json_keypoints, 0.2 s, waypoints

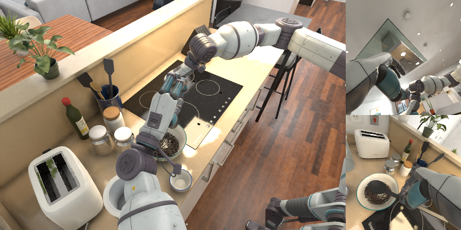R 705 34 223, -17 9 -98, 87 48 -10, 0, tips 22 51 151, 30 64 152, 5 69 154. L 583 190 442, 19 -96 -22, -8 21 -97, 50, tips 21 -23 153, 30 -93 154, 6 -93 155. Camera 328 578 861, 39 -54 -75, -81 -59 0
{"right": {"points": [725.1, 22.3, 340.5, 696.1, 28.8, 223.8, 713.5, 38.5, 221.7], "thumb": [21.6, 51.4, 151.4], "index": [29.8, 64.5, 152.0], "middle": [5.3, 68.6, 153.5]}, "left": {"points": [560.2, 304.7, 468.5, 580.4, 197.3, 407.6, 586.3, 182.6, 476.3], "thumb": [21.3, -22.5, 153.3], "index": [30.2, -93.4, 154.3], "middle": [5.8, -93.2, 154.7]}}

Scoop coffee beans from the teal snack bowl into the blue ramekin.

{"right": {"points": [728.3, -12.9, 376.0, 683.7, -4.8, 264.4, 700.1, 6.0, 260.4], "thumb": [25.8, 78.2, 139.1], "index": [29.2, 51.1, 145.2], "middle": [6.2, 59.0, 149.3]}, "left": {"points": [529.4, 273.5, 429.7, 566.4, 168.3, 373.0, 571.9, 156.5, 442.3], "thumb": [21.4, -22.3, 153.3], "index": [30.2, -93.5, 154.3], "middle": [5.8, -92.9, 154.7]}}
